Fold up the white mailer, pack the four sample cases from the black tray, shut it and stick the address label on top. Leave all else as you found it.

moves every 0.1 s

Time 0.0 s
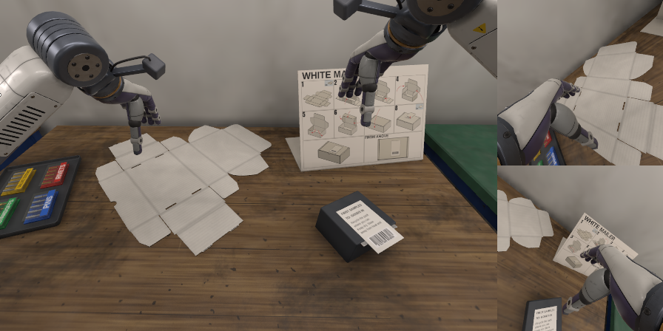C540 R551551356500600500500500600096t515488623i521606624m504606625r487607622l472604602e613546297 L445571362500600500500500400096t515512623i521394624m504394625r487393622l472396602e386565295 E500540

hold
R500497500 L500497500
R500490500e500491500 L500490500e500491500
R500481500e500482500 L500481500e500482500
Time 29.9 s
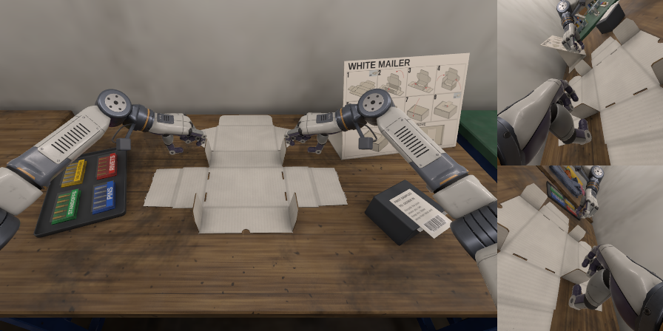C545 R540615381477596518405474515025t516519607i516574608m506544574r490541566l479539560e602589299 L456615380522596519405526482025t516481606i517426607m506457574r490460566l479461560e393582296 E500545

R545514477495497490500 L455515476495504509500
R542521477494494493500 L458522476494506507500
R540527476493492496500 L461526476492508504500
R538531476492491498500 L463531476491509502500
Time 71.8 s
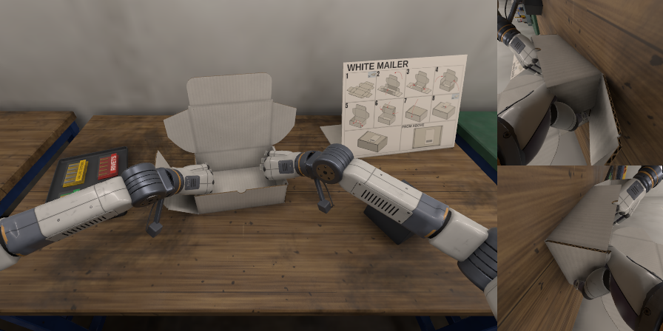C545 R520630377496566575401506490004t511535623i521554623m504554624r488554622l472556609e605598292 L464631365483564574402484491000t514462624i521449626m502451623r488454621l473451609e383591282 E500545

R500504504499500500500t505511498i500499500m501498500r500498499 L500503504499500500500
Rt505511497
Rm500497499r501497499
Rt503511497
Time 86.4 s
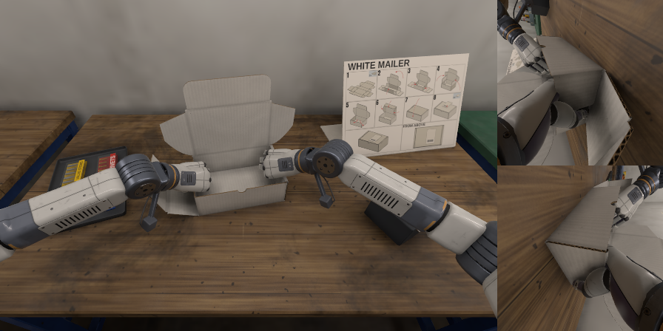C545 R519630377493569572401506484005t512534625i521555625m504554626r487554622l473553609e605596292 L463632364486573567401488492000t516458624i520445626m505448625r487452621l472450609e382588282 E500545

Rt504524490i499491496m501492496r501496498 L500502501t500496498i500503499m500501499r500501500
Rt506533484i499486493m501489494r501495498 Lt500502500i500498500m500498500r500498500l500498500
Ri499486494 L500501501t500504500i499496500m500496500r500496500l500496500
Rt505533485 Lt500508499i499493499m500492500r499489500l500491500
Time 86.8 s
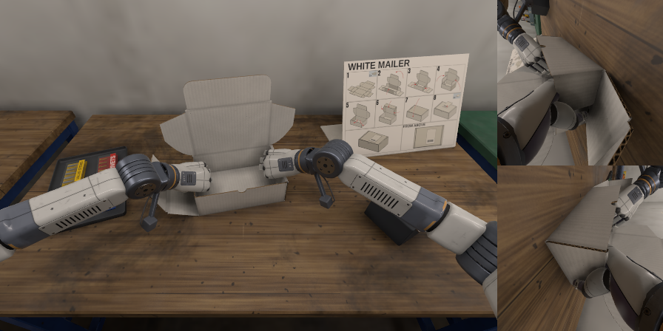C545 R519630377493568573401506484004t513535624i521554624m504554625r487554622l473553609e605596292 L463632364486573566401488492002t516461624i520443626m505446625r487450621l472448609e382588282 E500545

L500498501t499521500i500482499m500485500r499476500l500477500
L501489501500500502500t499530500i501477500m500475501r500472501l500476502
L501479501500500504500t499529501i501473500m500472501r501471500l500471500
L502468501499500505500i501482500m499479500
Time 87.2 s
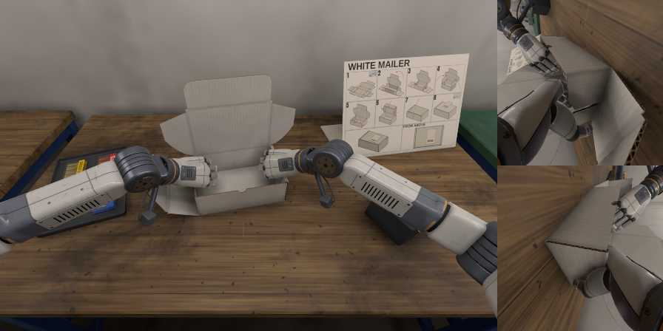C545 R519630377493568573401506484004t512535624i521554624m504554625r487554622l473553609e605596292 L463626364483573566402484492061t515492624i520415626m505417626r487417622l472416611e383586283 E500545

L501463500499500504500m499488500r501488499l501490498
L501459501499500503500r500495500l501495498
L499461500m500498500
L496471493497497497500
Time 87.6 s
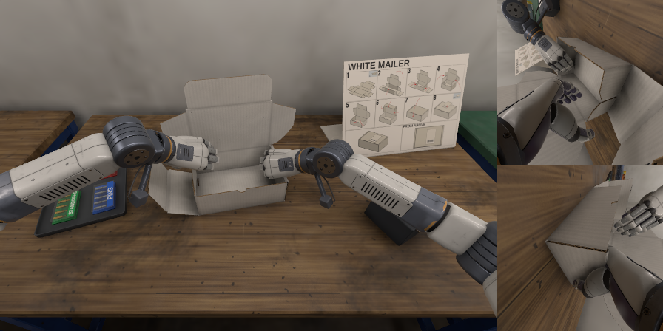C545 R519630377493568573401506484004t512535624i521554624m504554625r487554622l473553609e605596292 L463610363481573565402481492072t515497624i521410625m504410626r487409622l473408608e383580287 E500545

L491484485494493491500
L489490481492490487500
L488492481492490486500
L487491481493490486500
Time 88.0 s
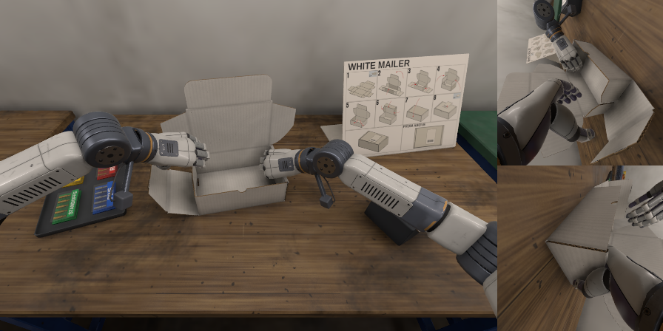C545 R519630377493568573401506484004t513535624i521554624m504554625r487554622l473553609e605596292 L459606355487582555402497480072t515497624i521410625m504409625r487409622l473408608e377577281 E500545

L483489483493490486500
L474483487492491486500
L465480491493491485500
L457486492496492484500
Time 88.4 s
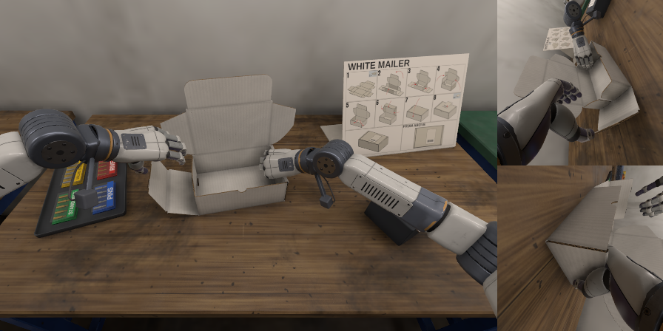C545 R519630377493568572401506484004t513535624i521554624m504554625r487554622l473553609e605596292 L450600350496588547406512469072t515497624i521410625m504409625r487409622l473408608e368572268 E500545

L454497492499493484500
L452505492501494484500
L454510492503494484500
L463513494503496487500
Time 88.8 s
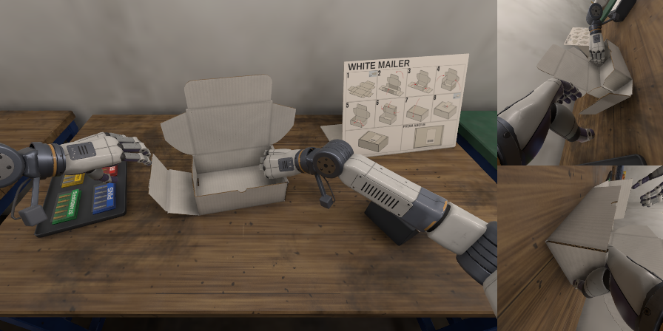C545 R519630377493568573401506484004t513535624i521554624m504554625r487554622l473553609e605596292 L430601345514586549416536460072t515497624i521410625m504409625r487409622l473408608e361562246 E500545

L474515495503497491500
Rt504533485r501494497 L480516496503498492500
L482516496503498493500
L487510499
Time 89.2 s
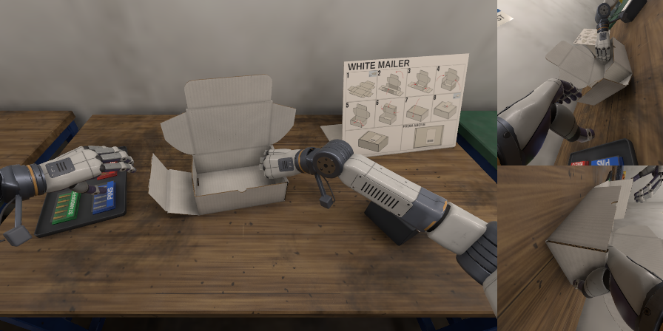C545 R519630377493568572401506484004t512535624i521554624m504554625r488553622l473553609e605596292 L421607344521582553421546459072t515497624i521410625m504409625r487409622l473408608e360556239 E500545

L495504500
hold
L501501500
hold
hold
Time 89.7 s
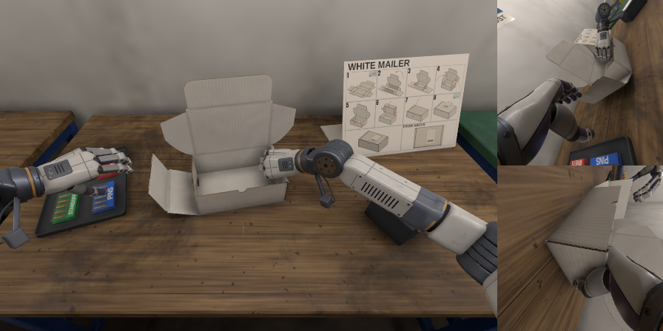C545 R519630377493569572401506484004t512535624i521554624m504554625r488553621l473553609e605596292 L421607344521582553421547460072t515497625i521410625m504409625r487409622l473408608e360555239 E500545

L497512502501500499500
L496523504501501498500
L499530506501502497500
Rt503533485r501495498 L504530506501502498500
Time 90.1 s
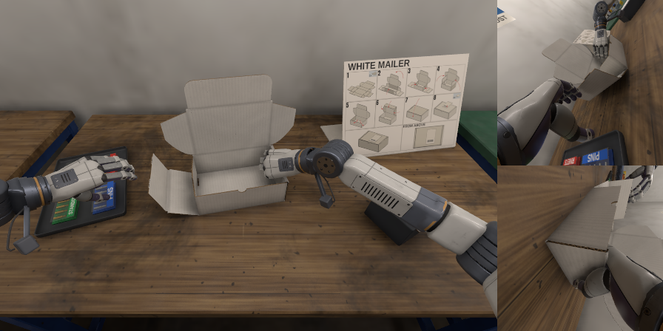C545 R519630377493569572401506484004t512535624i521554624m504554625r488553621l473553609e605596292 L420616345525580554422550462072t515497624i521410625m504409625r487409622l473408608e360559241 E500545

L518524507501502497500e504531510
L532512510500502496500e506535512
L538500512500503495500e508534515
L536490514501505494500e509530516
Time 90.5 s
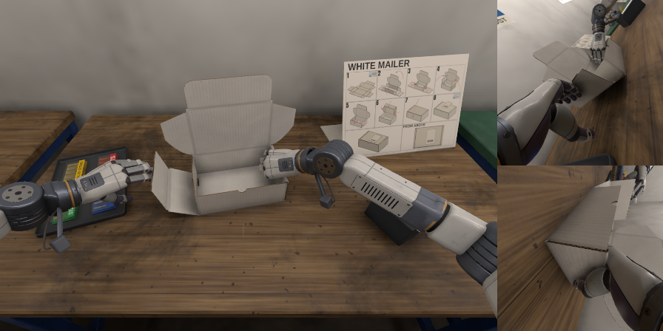C545 R519631377493569572401506485004t512535624i521554624m504554625r488554622l473553609e605596292 L433619349531579553424554465072t515497624i521410625m504410625r487409622l473408608e362572246 E500545

L533486513500508493500e510528517
L531485514500509492500
L532486514500509492500i501500500
L533490514500509493500
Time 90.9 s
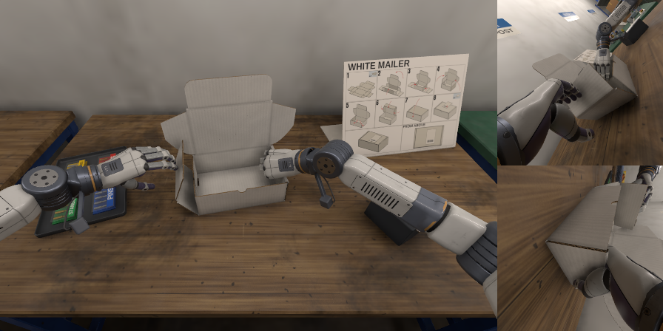C545 R519631377493569572401506485004t512535624i521554624m504554625r488554622l473553609e605596292 L446613354546574549426562475072t515497624i521410625m504409625r487409622l473408608e367583254 E500545

L534496514500510493500
L535501515499510494500
L534505514499509495500i500499500e521518529
L533507512499507497500
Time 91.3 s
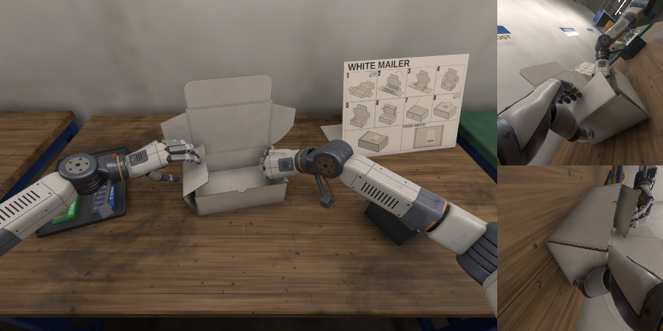C545 R519631377493569572401506485004t512535624i521554624m504554625r488554622l473553609e605597292 L460614359558570541429568484072t515497624i521410625m504409625r487409622l473408608e375592266 E500545

L529512509498504503500
L525515507497502510500
L515511504498500510500
L507506502
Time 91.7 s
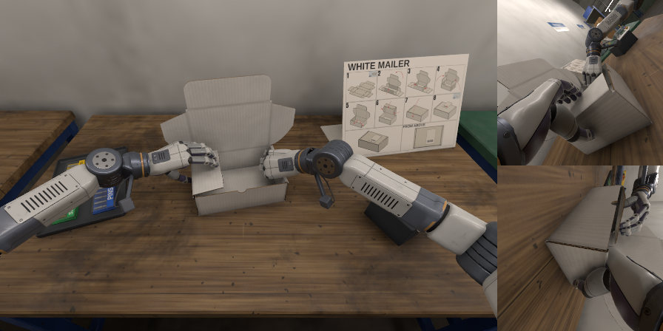C545 R519631377493569572401506485004t512535624i521554624m504554625r488554622l473553609e605597292 L468618362552577537422561484074t514498624i521408625m504409625r487409622l473408608e380592275 E500545

Lt501498500
Li500502500
hold
L501501501500500501500t501499500i500501500m500505500r500505500l500509501
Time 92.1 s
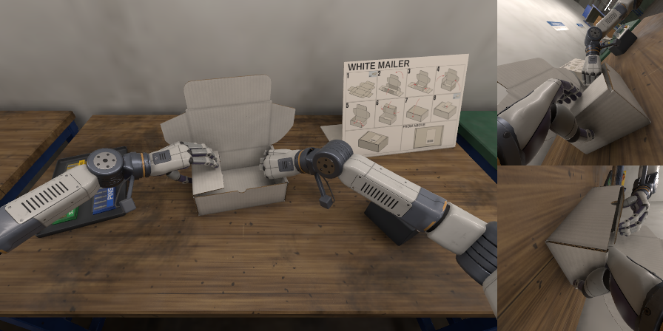C545 R519631377493569572401506485004t512535624i521554624m504554625r488554622l473553609e605597292 L469619362551577538422560484074t514498624i521408625m504409625r487409622l473408608e380591275 E500545

L501502501502499504500t501500500
L501504501503497507500m500505500r500505500
L501505501503497509500m500505500r500505500l500506500
L501504502503497509500t501491501i500505501m500502500r500503500l500498500
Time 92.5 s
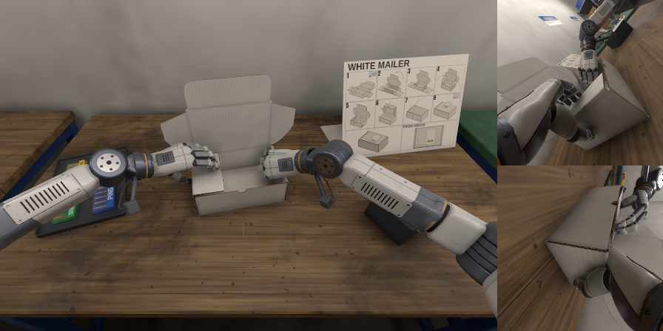C545 R519631377493569572401506485004t512535624i521554624m504554625r488554622l473553609e605597292 L469620362542580542417552483071t515498624i521409625m504415625r487416622l473419609e378588276 E500545

L501504502503497509500
L500505502503497509500t500491500i500505500r500501500l500497500
L500505502504497509500m500501500
L500505502504498509500i500505500r500501500e497483506
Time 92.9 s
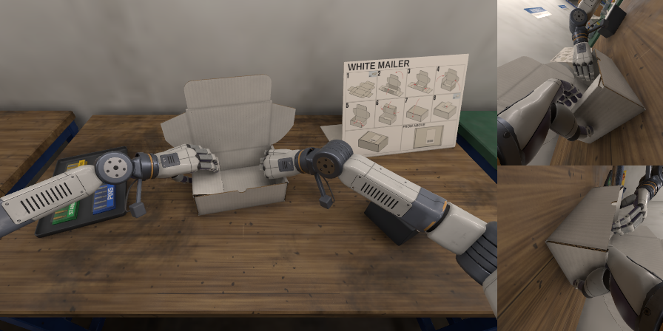C545 R519631377493569572401506485004t512535624i521554624m504554625r488554622l473553609e605597292 L468622362530583548411542482062t516490624i521412625m504416625r487417622l473416609e377582278 E500545

L500505502504498509500t499495500i500506500m500503500r500503500l500503500
L500504502504498508500t499495500i500507500m500504500r500504500
L500505501504498508500t500495500r500504500l500503500
L500505502505498508500t500494500i499505500m500503500r500503500l500503500e501493505
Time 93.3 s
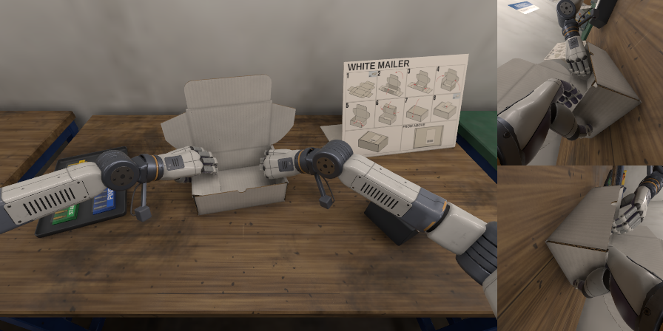C545 R519631377493569572401506485004t512535624i521553624m504554625r488554622l473553609e605597292 L468623363519583553407533482054t515487624i521417625m504420626r487421622l473419609e376577280 E500545

L500504503505498508500t500494500i499505500m500503500r500503500l500503500
L499504503506498508500i500505500m500503500r500503500l500503500
L499504503506498508500t500494499i500505499m500504499r500503500l500503500
L498504503506498508500i500506499r500503500l500503500
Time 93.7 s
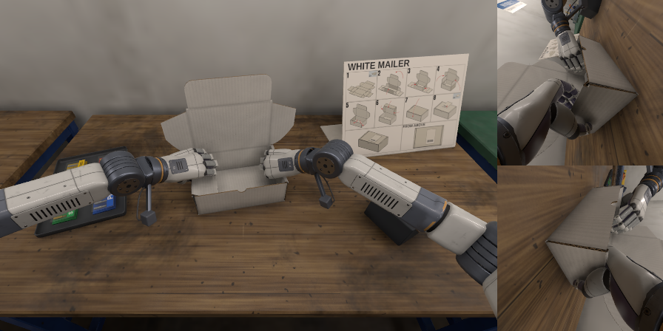C545 R519631377494569573401506485004t512535624i521553624m504554625r488553622l473553609e605597292 L467624364508579560405524481046t516483624i521421625m504424625r487425622l473423609e377577281 E500545

L499504503505498508500t499494499i500506499m500504499r500503500l500503500
L499504503506499508500t499493499i500505500m500503500r500503500l500503500
L498504504506499508500t499492499i500506500m500503500r500503500
L497504504505499508500t500491499i500506500m500503500l500502500
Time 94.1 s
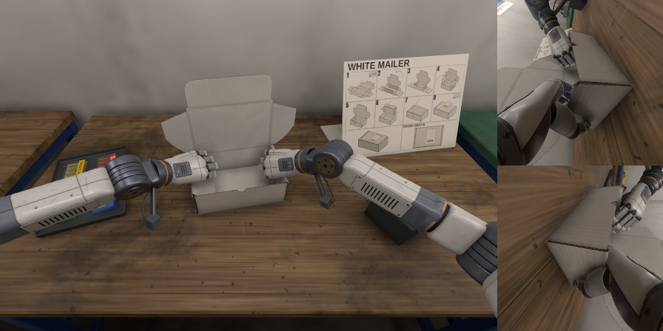C545 R519631377494569573401506485004t512535624i521553624m504554625r488553622l473553609e605597292 L466625365498575566403515481037t515478623i521424625m504427625r487428622l473426609e378581281 E500545

L498504503505499507500t500491499i500508499m500504500r500503500l500503500
L498504503505500507500t500492499i500508499m500504500
L498504504505500507500t500491499i500509499m500504500r500503500l500504500
L498504504504500508500t500491498i499509499m500504499r500503500
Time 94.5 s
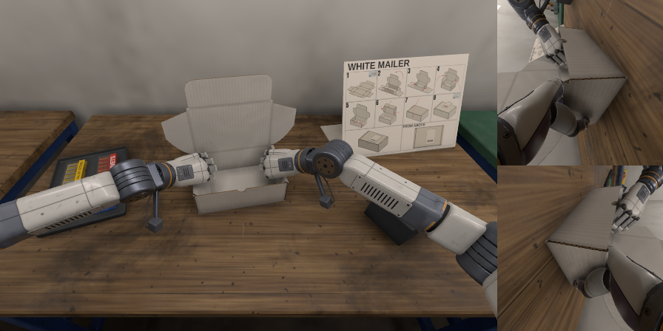C545 R519631377494569573401506485004t512535624i521553624m504553625r488553622l473553609e605597292 L465626366491569571402506481026t516472623i521430625m504432625r487431622l473430609e379583281 E500545

L498504503503500509500t500490498i499509499m500504499r500504500l500504500
L497505503501500510500t500489497i499509498m500504499r500504500l500503500
L496506503500500510500t500489498i500510498m500504500l500503500
L495507503500500510500t500488497i500512497m500505499r500502500l500502500
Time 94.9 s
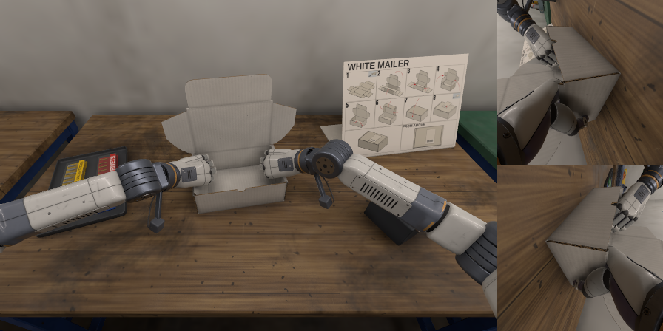C545 R519631377494569573401507486004t512535624i521553624m504553625r488553622l473552609e605597292 L464627366483567573402496482020t515468622i521431625m504435624r487436622l473433609e381583283 E500545

L495507503499499509500t501488497i500513497r500502500l500502500
Rt502534484m501489494r500496498l501500500 L496507503498499508500t501487496i500514497m500506499r500502500l500503500
L496508503498499508500t502487496i500514497m500506499r500502500
L496509502498500506500t502486496r500502500
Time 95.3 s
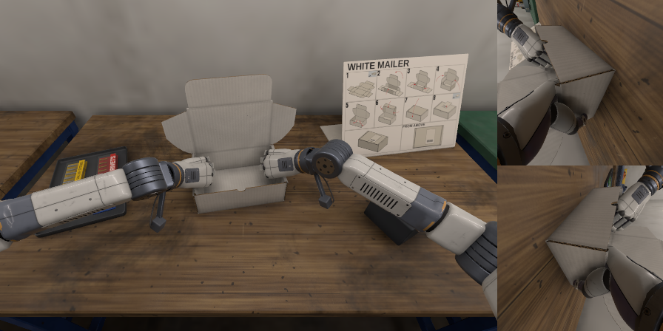C545 R519631377494569573401507486004t512535624i521553624m505553625r488553621l473553609e605597292 L463628366475565572403483482012t514464622i521436624m504439624r487438622l473436609e382582286 E500545

L496511502499500500500t503485495i499513496m500506498r500502500l500502500
L496514502500499494500t503483494i499513496r500503500l500502500
L495516502501499491500t504481493m500506498l500503500
L495516502501500492500t505480492
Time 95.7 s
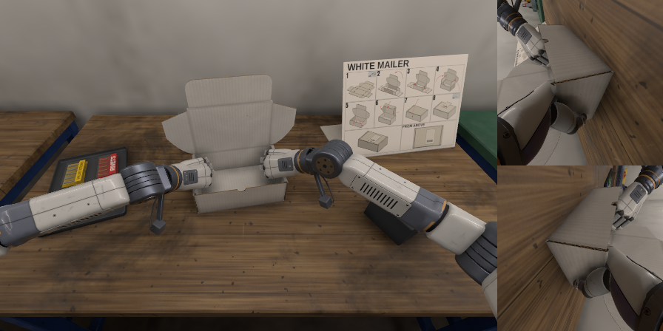C545 R519631377494568573401507486004t512535624i521553624m505553625r488553621l474553609e604597293 L463629367480565573402492481008t513464622i521441623m504442623r487441622l473439609e381584284 E500545

L495517502t505477490i500510497r500501500
Lt505475490i500510497r500501500l500501500
Lt506475489m501505499
Lt506474488i499511496
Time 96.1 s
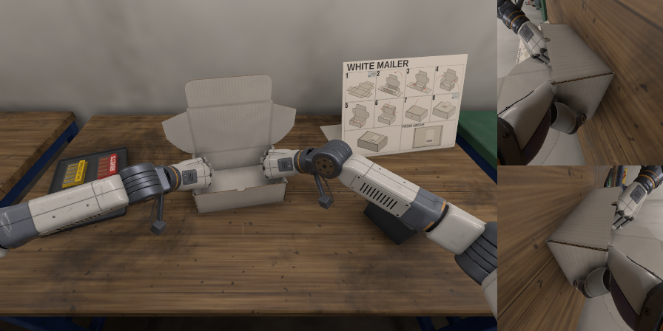C545 R519631377494568573401507486004t512535624i521553624m505553625r488553621l474553609e604597293 L463629367480566573402493480006t512463622i521442623m504443623r487442622l473440609e381585284 E500545

hold
Lt507473488i499511496m500506498
L496515502t507472487i500512496
L496512502500503503500t507471486i500512495m500506497
L497509502499504507500t507470485i500513495
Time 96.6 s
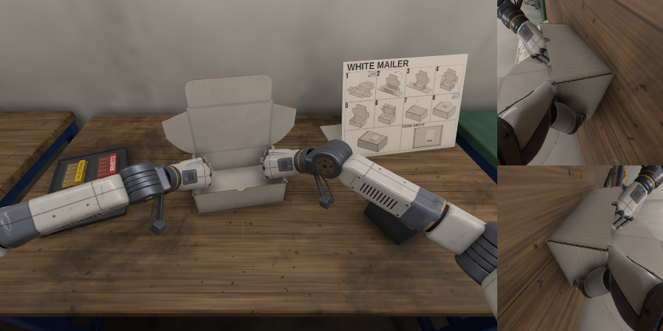C545 R519631377494568573401507486004t512535624i521553624m505553625r488553621l474553609e604597293 L462629367479566572402492480005t512463622i520442623m504443624r487442622l473440609e381584284 E500545

L498505503499505509500t508467484i500516494m501509497r500503500l500503500
L499503502500505507500
L499506502501504501500t507467483i500518493m501509497
L499510502501502494500
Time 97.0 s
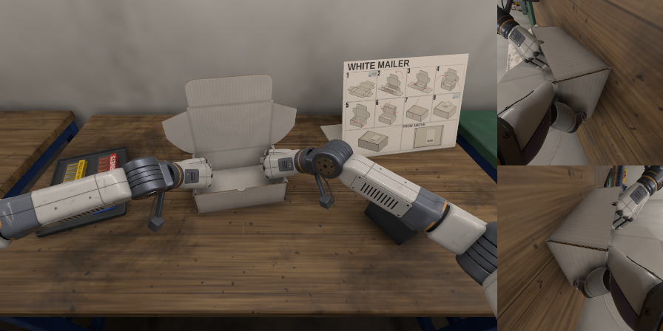C545 R519630377494569573401507486004t512535624i521553624m505553625r488553621l474553609e605597292 L462629366477565572403483484004t514461622i522442624m504444624r487445622l473443609e382582286 E500545

L498514502501501491500
L498517502501501491500t506466481m500509496
L497517502501502494500
L497517502r501505498
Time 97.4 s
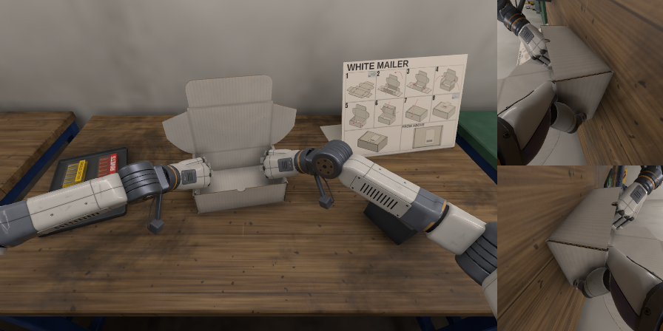C545 R519631377494568573401507486004t512535624i521553624m505553625r488553621l474553609e604597293 L463629367482566573402493482003t513463622i523444624m505445624r487444622l473443609e381584284 E500545

hold
hold
L496520502501503497500t507467483i498513494m500507497
L496523502502503496500t506474489i498509496m500505498r500503499
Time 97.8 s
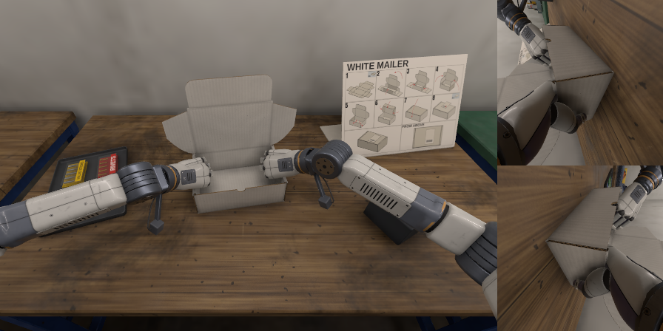C545 R519631377494568573401507486004t512535624i521553624m505553625r488553621l474553609e604597293 L463629367483566573402495482004t512463623i522445624m504445624r488445622l473443609e380584283 E500545

L495525502t505481493i498505498m500503499r500502499
L495527502501504498500t505485495i498503499m500502499
L495528502t505488496i499501499m500501499r500501499
L494528502t505489497i500499500
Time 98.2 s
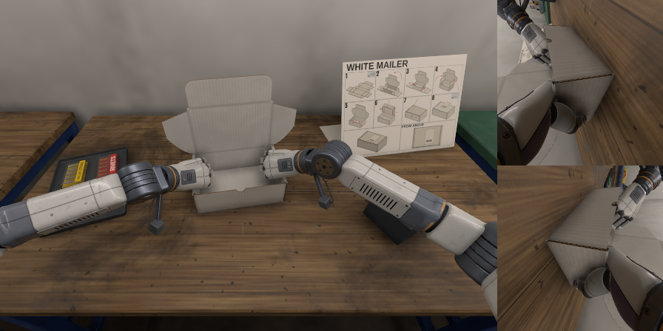C545 R519631377495568573401507486004t512535624i521553624m505553625r488553621l474553609e604597293 L463630367485568571402496482006t511466623i520445623m504445624r488446621l473443609e380584284 E500545

Lt505490497m500499500
Lt505491498i500498501
L493524503t505491498m500499501
Lt505492499i500498501
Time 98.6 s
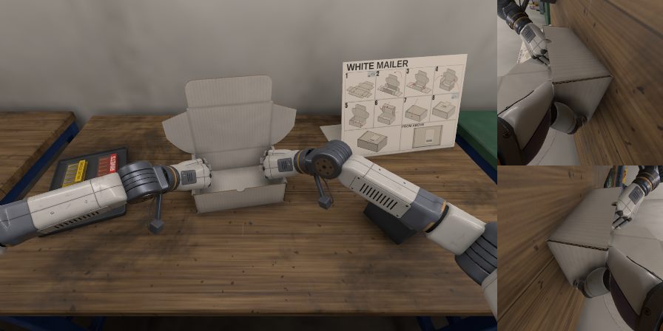C545 R519631377495568573401507486004t512535624i521553624m505553625r488553621l474553609e604597293 L463631367485570570402497483009t511468624i520443624m504444624r488446621l473443609e380584284 E500545

hold
Lm500499500r500499500
hold
Lt504492498
hold
hold
Li500499500
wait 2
